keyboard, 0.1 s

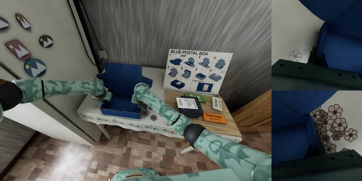R 37 563 357, 3 97 24, 99 0 -13, 9. L -202 561 388, 3 97 24, 99 0 -14, 9. Base. Head -6 49. Camera 1335, 0 75 66, 100 0 0

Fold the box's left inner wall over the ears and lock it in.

R> d5 w10 q1 x9 L> d5 w4 q2 x9
